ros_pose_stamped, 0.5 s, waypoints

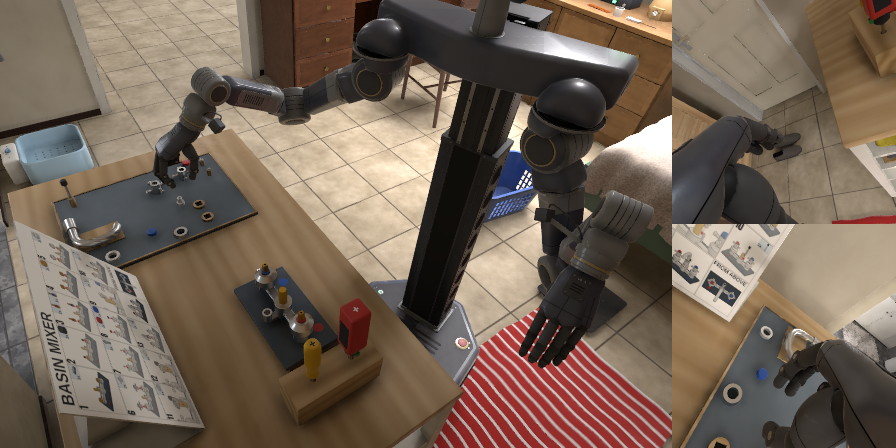R 481 -489 999, 0 1 -100, 93 -35 -1, 35, tips 15 22 124, 24 72 125, 6 72 125, -10 40 66, -21 39 60. L 346 350 1017, 0 0 -100, -100 0 0, 96, tips 15 12 123, 21 -106 124, 4 -106 125, -13 -107 122, -28 -104 102. Base. Camera 937 320 1693, -58 -43 -70, -62 78 4
right_pose: {position: {x: 0.4811, y: -0.4894, z: 0.9985}, orientation: {x: -0.823, y: -0.568, z: -0.001, w: 0.005}}
right_gripper: {position: 0.0346}
right_thumb: {thumb_x: 0.0154, thumb_y: 0.0221, thumb_z: 0.1240}
right_index: {index_x: 0.0240, index_y: 0.0719, index_z: 0.1254}
right_middle: {middle_x: 0.0062, middle_y: 0.0716, middle_z: 0.1249}
right_ring: {ring_x: -0.0097, ring_y: 0.0403, ring_z: 0.0658}
right_little: {little_x: -0.0214, little_y: 0.0390, little_z: 0.0595}
left_pose: {position: {x: 0.3465, y: 0.3502, z: 1.0167}, orientation: {x: -0.707, y: 0.707, z: -0.001, w: 0.001}}
left_gripper: {position: 0.0960}
left_thumb: {thumb_x: 0.0150, thumb_y: 0.0120, thumb_z: 0.1231}
left_index: {index_x: 0.0211, index_y: -0.1057, index_z: 0.1242}
left_middle: {middle_x: 0.0040, middle_y: -0.1062, middle_z: 0.1253}
left_ring: {ring_x: -0.0126, ring_y: -0.1069, ring_z: 0.1215}
left_little: {little_x: -0.0282, little_y: -0.1044, little_z: 0.1022}
base: {forward: 0.0000, left: 0.0000, turn_left: 0.000}

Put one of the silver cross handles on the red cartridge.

right_pose: {position: {x: 0.4633, y: -0.6520, z: 0.9782}, orientation: {x: -0.900, y: -0.435, z: -0.002, w: 0.002}}
right_gripper: {position: 0.0349}
right_thumb: {thumb_x: 0.0155, thumb_y: 0.0219, thumb_z: 0.1240}
right_index: {index_x: 0.0241, index_y: 0.0721, index_z: 0.1254}
right_middle: {middle_x: 0.0062, middle_y: 0.0718, middle_z: 0.1250}
right_ring: {ring_x: -0.0097, ring_y: 0.0403, ring_z: 0.0659}
right_little: {little_x: -0.0212, little_y: 0.0391, little_z: 0.0596}
left_pose: {position: {x: 0.3464, y: 0.3499, z: 1.0167}, orientation: {x: -0.707, y: 0.707, z: -0.001, w: 0.001}}
